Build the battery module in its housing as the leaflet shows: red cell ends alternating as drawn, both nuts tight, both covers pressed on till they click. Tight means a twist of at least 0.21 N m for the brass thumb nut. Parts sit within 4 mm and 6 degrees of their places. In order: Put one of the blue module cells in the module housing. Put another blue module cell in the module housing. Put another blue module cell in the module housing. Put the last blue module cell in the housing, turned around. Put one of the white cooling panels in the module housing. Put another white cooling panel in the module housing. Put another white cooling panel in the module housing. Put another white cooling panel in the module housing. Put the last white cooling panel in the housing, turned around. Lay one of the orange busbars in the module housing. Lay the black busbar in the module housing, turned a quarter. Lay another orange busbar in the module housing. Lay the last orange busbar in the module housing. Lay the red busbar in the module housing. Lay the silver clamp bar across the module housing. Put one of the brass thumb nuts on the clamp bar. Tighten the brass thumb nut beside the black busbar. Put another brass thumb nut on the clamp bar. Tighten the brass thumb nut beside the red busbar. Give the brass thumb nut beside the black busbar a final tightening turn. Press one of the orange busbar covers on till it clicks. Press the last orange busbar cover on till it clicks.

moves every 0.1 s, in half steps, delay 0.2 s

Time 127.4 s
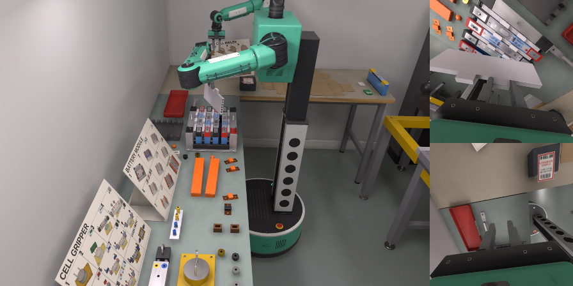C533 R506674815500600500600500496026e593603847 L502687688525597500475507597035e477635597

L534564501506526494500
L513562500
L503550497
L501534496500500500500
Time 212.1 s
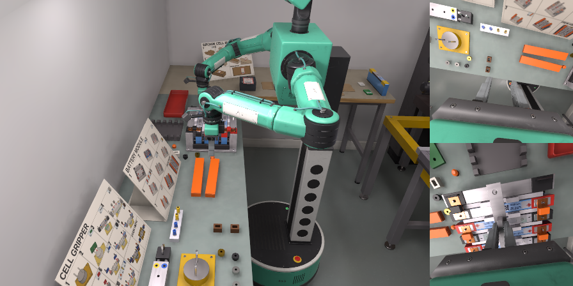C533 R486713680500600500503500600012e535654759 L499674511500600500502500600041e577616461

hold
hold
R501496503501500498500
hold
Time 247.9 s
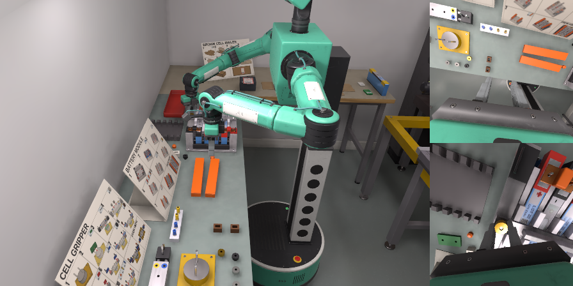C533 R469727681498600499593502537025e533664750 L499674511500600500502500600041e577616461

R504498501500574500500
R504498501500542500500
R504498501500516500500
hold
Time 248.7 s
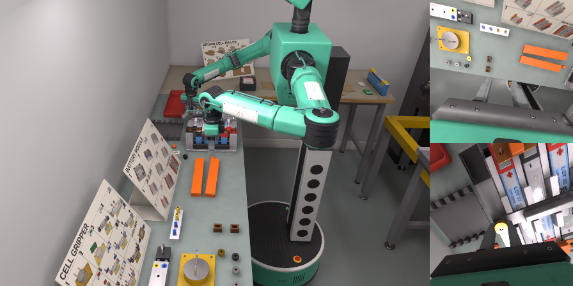C533 R470727681499600500598501478031e534668749 L499674511500600500502500600041e577616461

R501498503500408500500
R499498502500396500500
R501498503500394500500
R503498503500396500500
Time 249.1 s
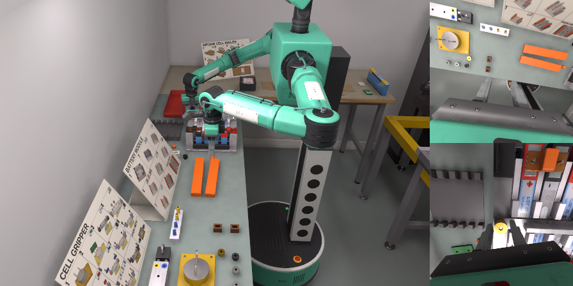C533 R470727681499600499593502537036e533664750 L499674511500600500502500600041e577616461

R501498503499396502500
R502498501500394500500e485472506
R502498501502392501500
R501498503502394501500
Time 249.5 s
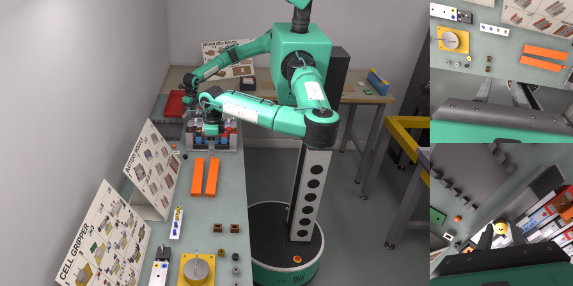C533 R470727681498600499540502592036e530659752 L499674511500600500502500600041e577616461

R503498503500394500500
R503498503500396500500
R504498501500394500500
R502498501500394500500
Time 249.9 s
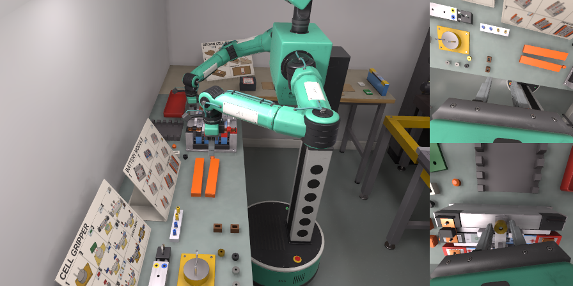C533 R470727681499600499464501593036e528655753 L499674511500600500502500600041e577616461

R502498501500394500500
R501498503500396500500
R501498503502398501500
R501498503502410501500
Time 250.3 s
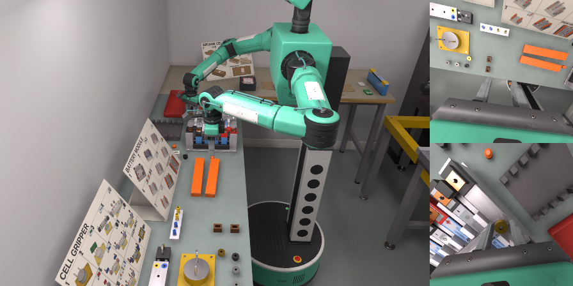C533 R470727681499600498409500541036e527651753 L499674511500600500502500600041e577616461

R502498501500430500482
R502498501500474500500
R504498501500518500500e497498497
R504500501498562499500
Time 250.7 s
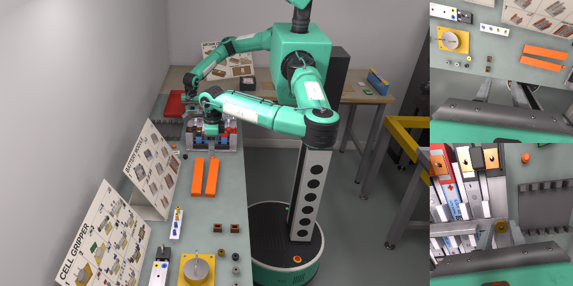C533 R470727681499600499400499495027e525649753 L499674511500600500502500600041e577616461

R504500501498592499500
R502500501498604499500
R502500501500606500500
R502500501500606500500
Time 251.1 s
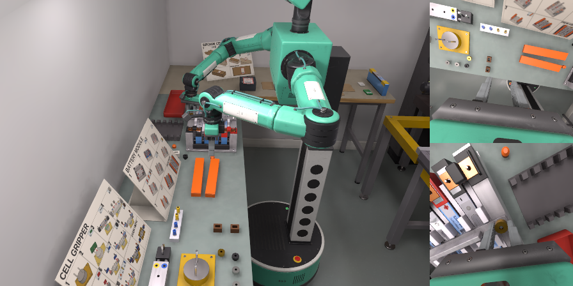C533 R470727681499600499414500551027e527651753 L499674511500600500502500600041e577616461

R502500501497606501500e505516497
R501500503497606501500
R501500503497606501500
R499500502500606500500
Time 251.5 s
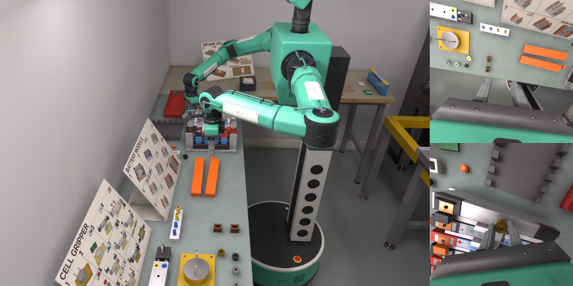C533 R470727681498600498474501597027e528655753 L499674511500600500502500600041e577616461

R499500502500608500500
R501498503497606501500
R501498503497606501500
R501498504500606500500
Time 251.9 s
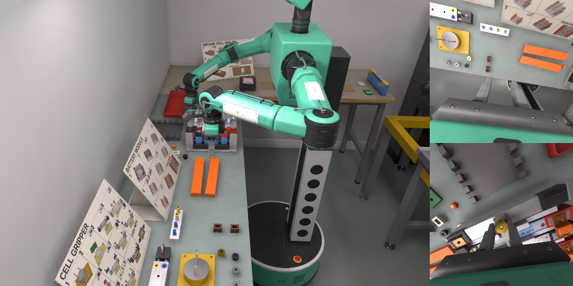C533 R470727681499600499541501591027e530659752 L499674511500600500502500600041e577616461

R501498504500606500500e507518492
R501498503499606502500
R503498503499602502500
R503498503497590501500
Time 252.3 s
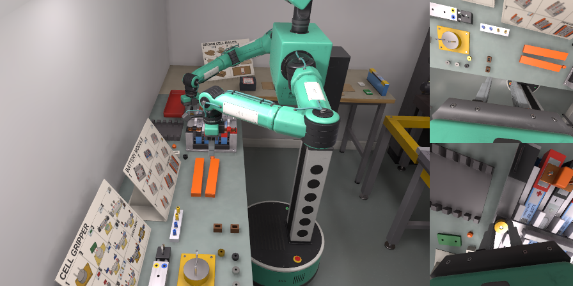C533 R470727681498600499596502527027e533664750 L499674511500600500502500600041e577616461

R503498503498574499500
R503498503500542500500
R503498503500514500500
R505498504500502500500
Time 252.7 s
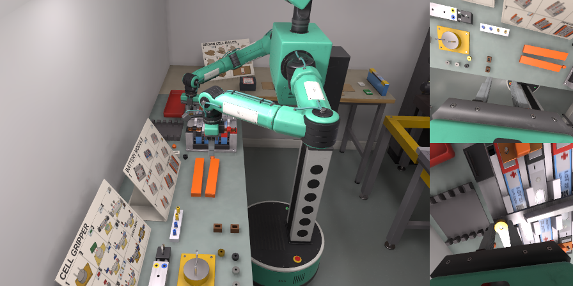C533 R469727681498600499597501476027e535668749 L499674511500600500502500600041e577616461

hold
hold
R505498504500500500515 L506516483500486500500
R505498504500500500510 L508538463500472500500
L512560439500456500500
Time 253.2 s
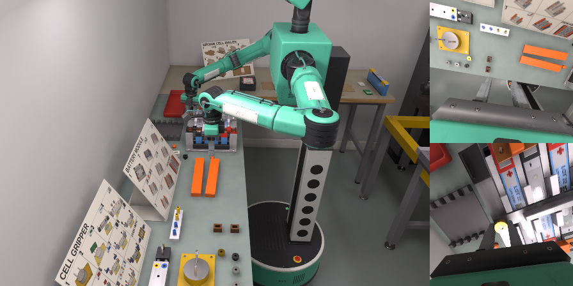C533 R469727681498600499597501474030e535668749 L499674511500600500501500600041e578616461

R502494501500498500500 L512574424500446500500
R500470500 L513582416500442500500
R503442503 L511584415499440502500
R516418522 L511584415499440502500
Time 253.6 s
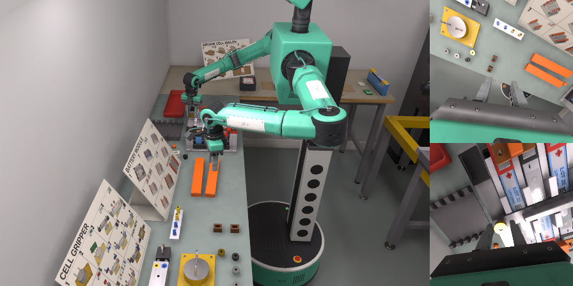C533 R470726682499600499597501474037e535668749 L501688497501600500467500595041e585614460

R530406542e515452545 L513584416500440500500
R549414562 L514582418500440500500
R562426579 L514586420497440501497
R571438591 L511594428497448501500
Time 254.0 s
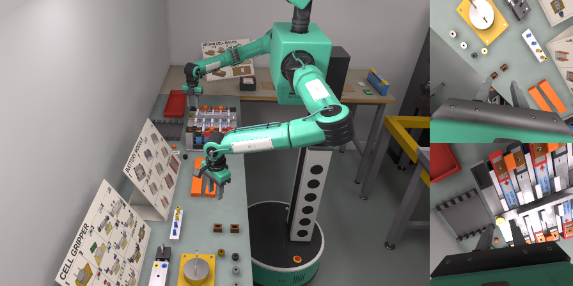C533 R474709687498600499597502475037e538659758 L504707478501600501430500571041e587614460

R574446594 L509600442500458500500
R572452593 L506596462500472500500
R572454593501502496500 L505586478497484501500
R574454596 L503568491497492501500
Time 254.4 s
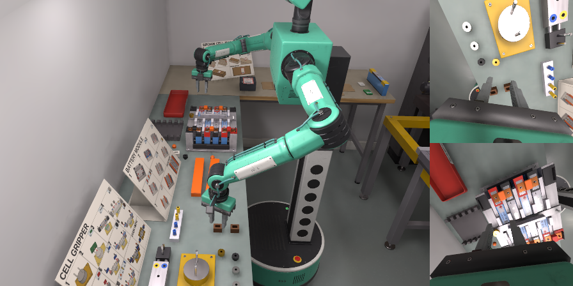C533 R487697703498600500597502475037e552650770 L506725465500600501410500544038e582617460

R576454597499500497500 L503550497
R576454597 L502530501
R576452597 L502516501500500500500
R573454591 L501506503
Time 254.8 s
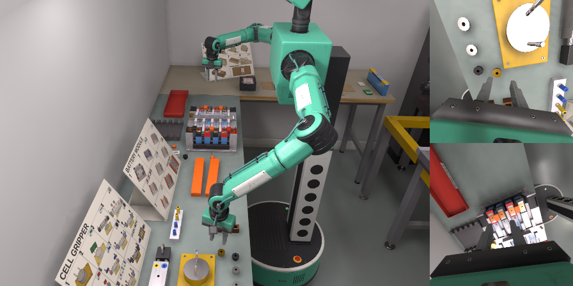C533 R501688723499600500597501474037e573633782 L506741461500600500407500537038e575622461

R567458583
R557464571e582424489
R544472557e561448487
R530480542e542462488
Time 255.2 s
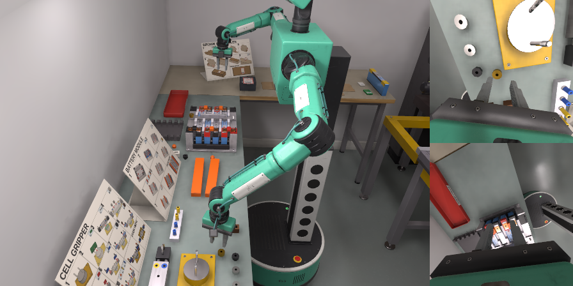C533 R517677744499600500597501475037e602606784 L507743462500600500407500537038e573624461

R521488526
R511494512
hold
hold
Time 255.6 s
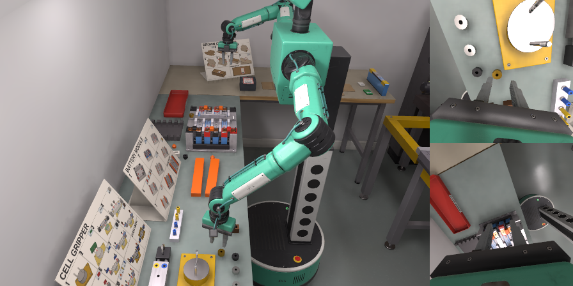C533 R523674751499600500597501475037e609599783 L506743462500600500407500537038e573624461

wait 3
R504500499
hold
hold
R502500501
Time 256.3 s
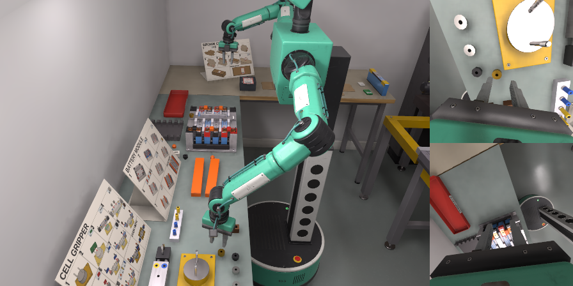C533 R523674751499600500597501475037e609599783 L506743462500600500407500537038e573624461

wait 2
L504498501500508500500
L506500500500520500500
L510502501499536502500
L513506500499548502500
L515510501500554500500
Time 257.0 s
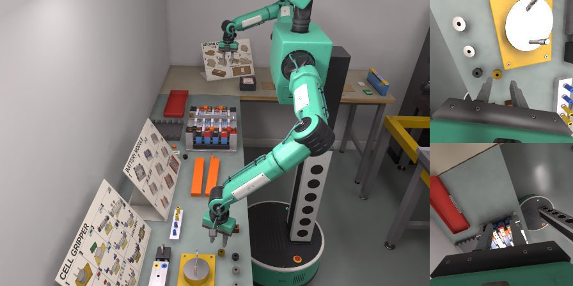C533 R523674751499600500597501475037e609599783 L507743462500600500410500543038e573623461

L514518502500554500500
L509536503500536500500
L506552502500518500500e468522506
L502552501
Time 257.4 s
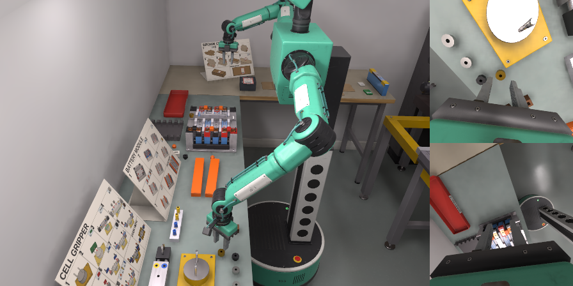C533 R523674751499600500597501475037e609599783 L509747462500600500435500576038e573625462

L498538499
L504530501
L504520499
L504510501
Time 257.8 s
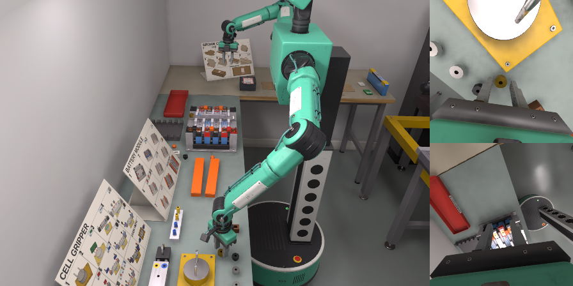C533 R523674751500600500597500475037e609600783 L510757462500600500438500578038e567629463

L502502501500500500476
hold
hold
hold
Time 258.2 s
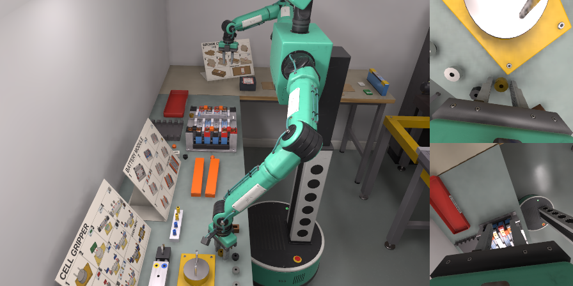C533 R523674751499600500597501475037e609600783 L510759462500600500438500578026e566630463

hold
hold
L502470501
L502438501
L501406503
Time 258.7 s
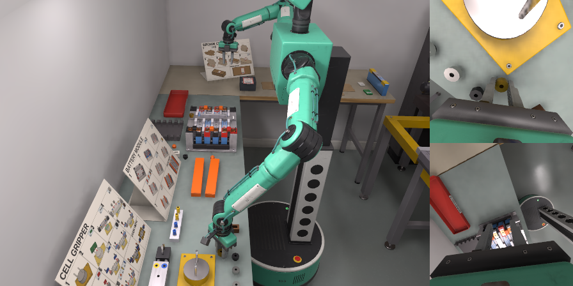C533 R523674751499600500597500475037e609600783 L510759462500600500438500578025e567629463

L503390511500498500500
L502384526500494500500
L502388545502490501500
L503412573502484501500
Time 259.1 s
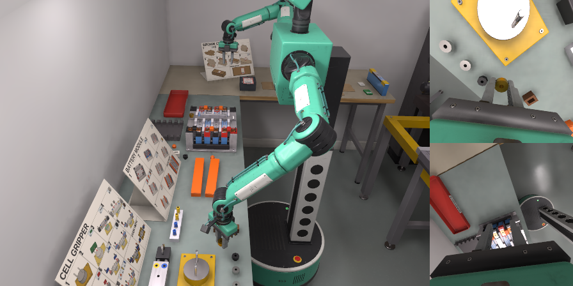C533 R523674751499600500597501475037e609600783 L510739463500600500437500578025e579619461

L503438598500478500500
L505464613501476498500
L503480619501474498500
L504488623503474499500
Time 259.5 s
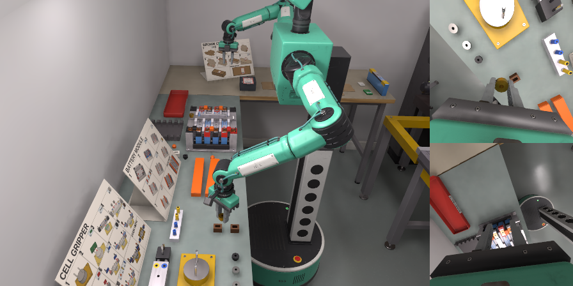C533 R523674751499600500597501475037e609600783 L510723477499600500429500570025e585615460

L505488624502474501500
L505486624500472500500
L504486621500472500500
L505488620503474499500e430530513
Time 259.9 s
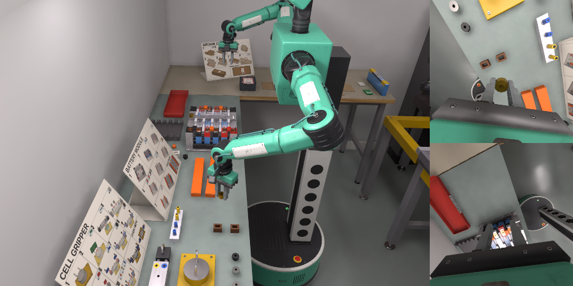C533 R523674751500600500597500475037e609600783 L510719506500600500416500554025e576620461

L505488620503474499500
L503486613500474500500
L507488607500476500500
L505490592500480500500
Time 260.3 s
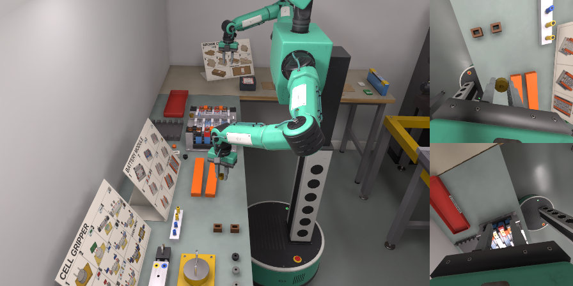C533 R523674751499600500597501475037e609600783 L510717531500600500407500536025e561627464

L505492569500484500500
L504494546502490501500
L503496528502494501500
hold
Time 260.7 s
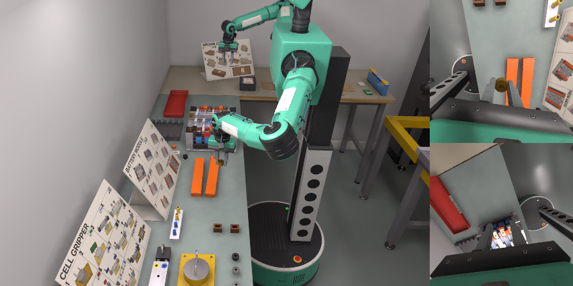C533 R523674751500600500597500475037e609599783 L510715549500600500403500523025e548634470

L501498503
hold
hold
B498497500
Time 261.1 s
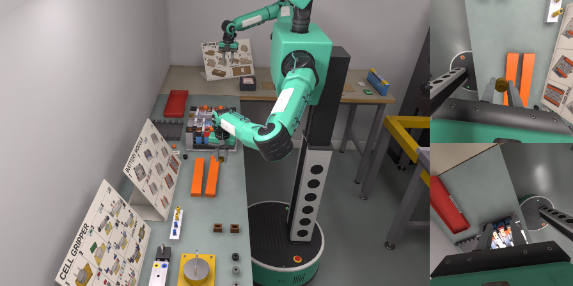C533 R523674751499600500597501475037e609599783 L510715552500600500402500521025e547635470

B494487500
B487474500
R508500509500500500500 B481462500
B476453500
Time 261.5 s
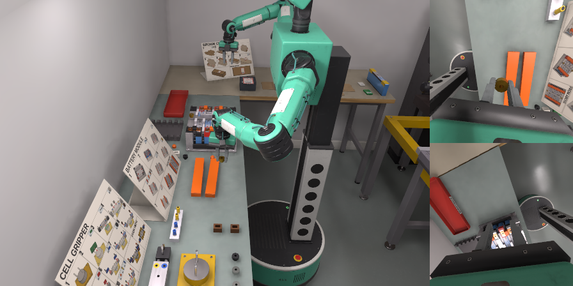C533 R524673753500600501597500475037e610599785 L511716554500600501402500521025e548635473

B474448500
B473448499
B477454499
B482464500
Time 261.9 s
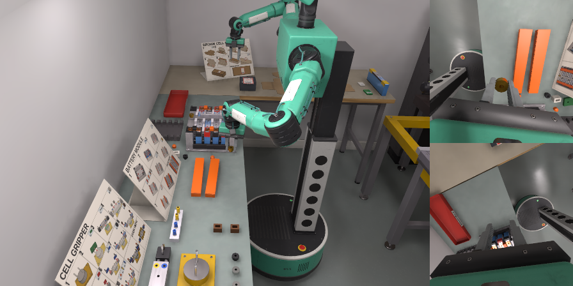C533 R538674778500600500597500475037e623599808 L525715578499600500402499522025e561635496

R496496488 B488476500
B494490500
hold
hold
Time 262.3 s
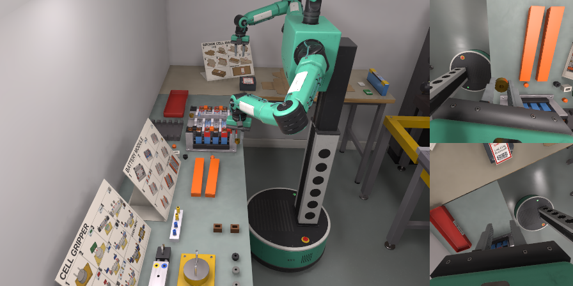C533 R544674789500600500597500475037e629600819 L530715589499600500402499522025e567635507

hold
hold
hold
hold
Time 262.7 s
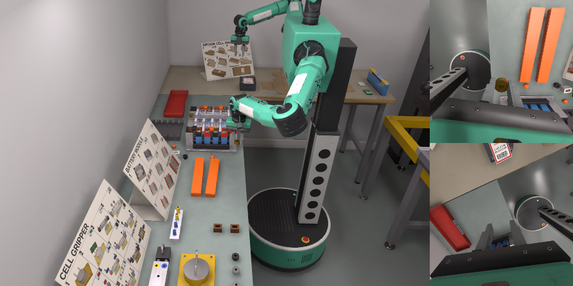C533 R543674787500600500597500475037e629600819 L530715588500600500402500521025e567635507

hold
hold
L503498524500494500500
L503496556500488500500
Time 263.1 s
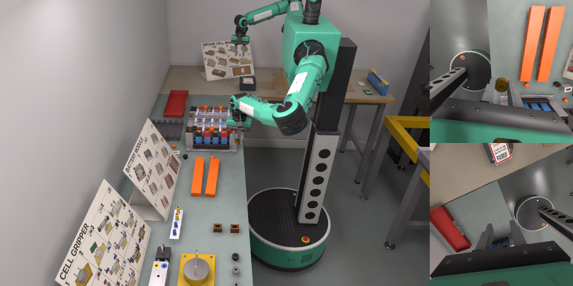C533 R544674788500600500597500475037e629600819 L530715588500600500402500522025e567635507

L503494587500482500500
L503494606500476500500
L505494618500474500500
L505494620502474501500e409550596
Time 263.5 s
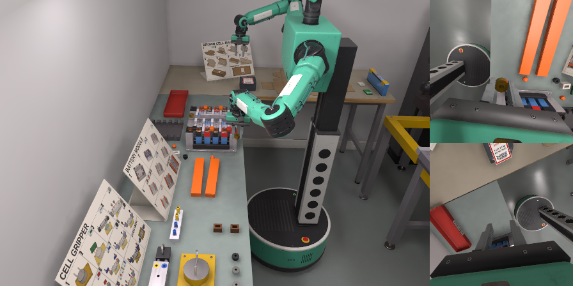C533 R544674788500600500597500475037e629600819 L530714605500600500400500509025e553643517

L505492620503474499500e416546603
L504492617503472499500e426544610
L505494618500472500500
L505494618500474500500
